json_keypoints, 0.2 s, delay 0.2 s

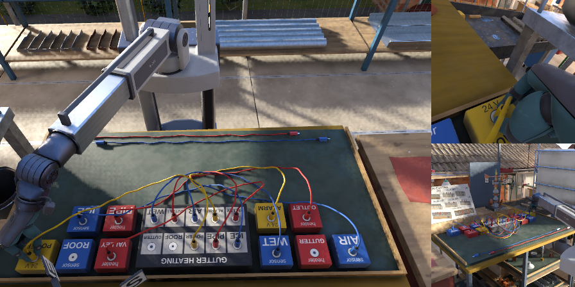R 859 -309 72, 28 15 -95, 56 -82 3, 0, tips 12 41 122, 16 62 122, 7 33 70, -8 29 64, -17 31 57. Base. Camera 1169 144 849, -64 3 -77, 6 100 0
{"arm": {"points": [826.4, -327.4, 185.7, 853.8, -300.8, 71.5, 865.1, -317.3, 72.2], "thumb": [11.9, 40.8, 121.6], "index": [16.2, 62.5, 122.3], "middle": [6.8, 32.6, 70.2], "ring": [-7.6, 29.3, 64.1], "little": [-17.1, 31.0, 56.9]}, "base": [0.0, 0.0, 0.000]}

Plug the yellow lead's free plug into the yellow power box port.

{"arm": {"points": [825.7, -328.7, 186.1, 853.4, -302.7, 71.8, 864.7, -319.3, 72.5], "thumb": [12.0, 38.6, 121.1], "index": [17.0, 64.8, 122.5], "middle": [6.9, 32.4, 70.0], "ring": [-7.5, 30.1, 64.2], "little": [-16.3, 31.1, 57.6]}, "base": [0.2, -0.2, 0.000]}
